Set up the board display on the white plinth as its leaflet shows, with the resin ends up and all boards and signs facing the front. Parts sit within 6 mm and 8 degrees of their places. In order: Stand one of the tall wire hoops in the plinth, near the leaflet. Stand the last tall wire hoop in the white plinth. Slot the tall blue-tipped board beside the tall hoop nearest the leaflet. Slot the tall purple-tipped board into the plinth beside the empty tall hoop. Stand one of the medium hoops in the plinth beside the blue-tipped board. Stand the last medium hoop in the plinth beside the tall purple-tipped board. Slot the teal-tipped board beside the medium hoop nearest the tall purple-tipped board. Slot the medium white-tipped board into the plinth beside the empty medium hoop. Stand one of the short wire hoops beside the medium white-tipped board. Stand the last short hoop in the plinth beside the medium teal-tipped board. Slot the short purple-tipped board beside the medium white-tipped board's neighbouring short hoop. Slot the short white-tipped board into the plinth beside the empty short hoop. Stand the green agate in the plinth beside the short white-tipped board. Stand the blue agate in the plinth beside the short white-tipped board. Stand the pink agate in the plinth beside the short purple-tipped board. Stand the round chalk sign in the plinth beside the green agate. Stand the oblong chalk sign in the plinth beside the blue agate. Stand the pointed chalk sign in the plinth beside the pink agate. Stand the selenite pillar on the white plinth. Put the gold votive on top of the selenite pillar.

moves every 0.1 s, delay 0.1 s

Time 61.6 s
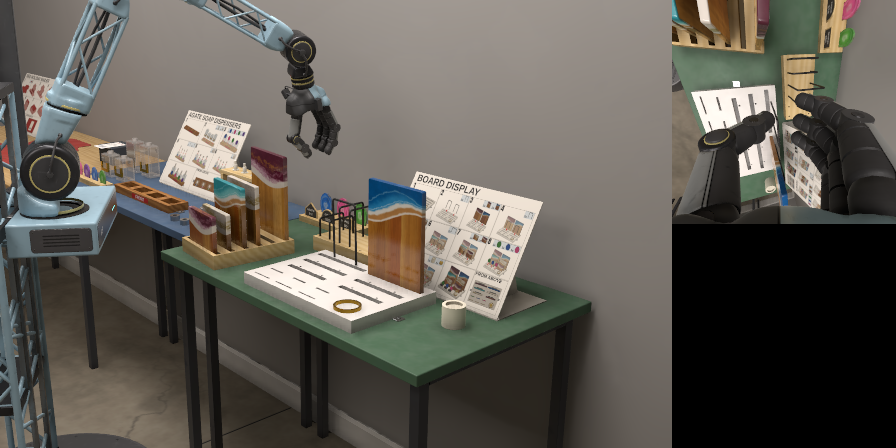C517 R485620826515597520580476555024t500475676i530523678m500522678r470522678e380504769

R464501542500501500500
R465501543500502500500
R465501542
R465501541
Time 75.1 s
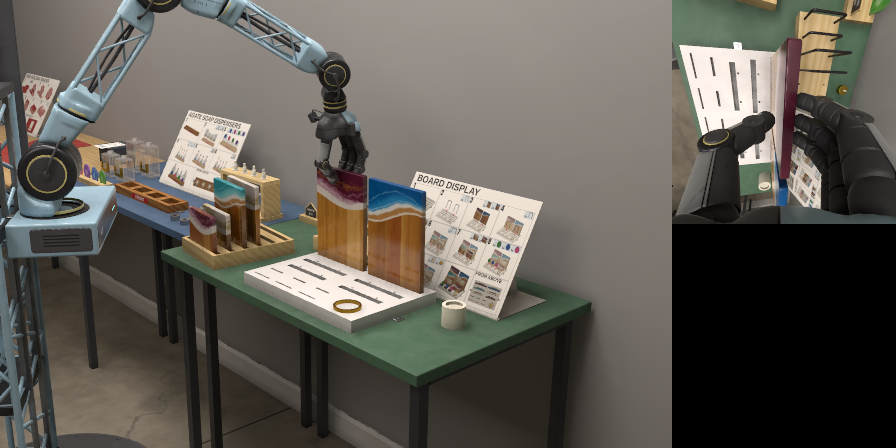C517 R505633803508598517576483563024t500475676i530522678m500522678r470522678e399514766

R500477501500499500500t500509497i500495499m500496499r500495498
R501474502500498500500t500502500i500498500m500498500r500498499
R504479504501494500500t500503500m500499500r500498500
R507486507503489500500t500507498i500496499m500496499r500495499
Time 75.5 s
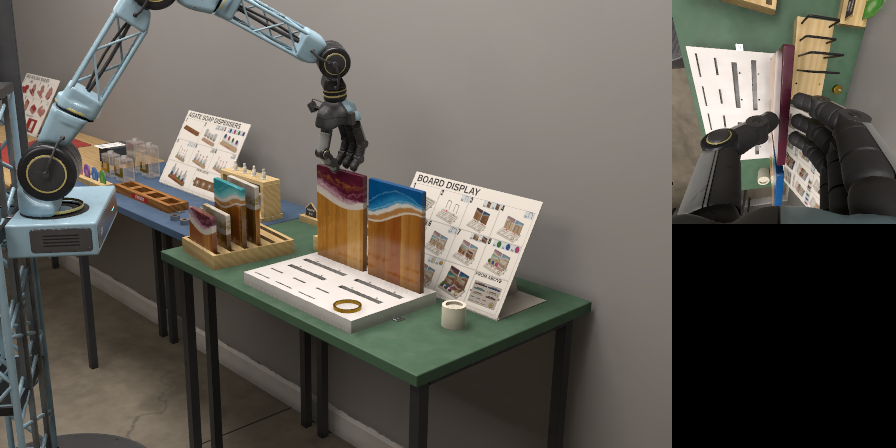C517 R505625803508598517575483564015t500481674i530518677m500519677r470518677e396512765

R509494509504485499500t500498501i500501501m500501501r500501501
R510499510504482499500i500501501m500500501r500501501
R509502511504482499500
R509504510505483499500t500498501
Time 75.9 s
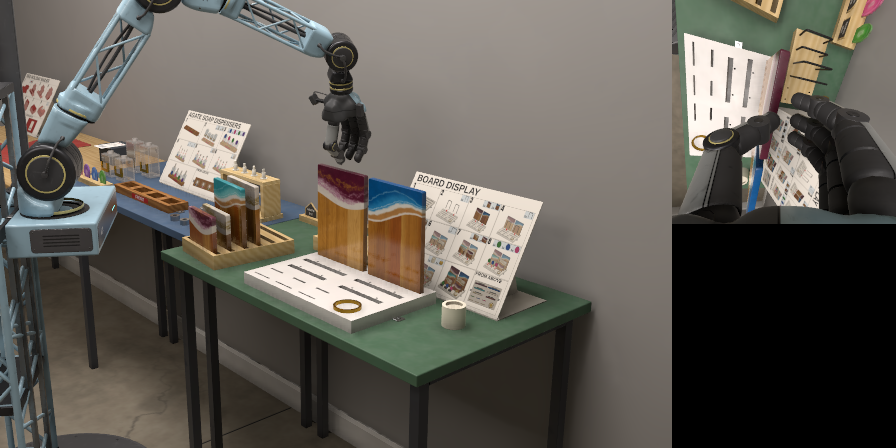C517 R508621807505597523560479577014t500481675i530518678m500519678r470518678e400514763

R508507509505484498500
R508507508504485498500
R508508509504485499500
R508509509504484499500
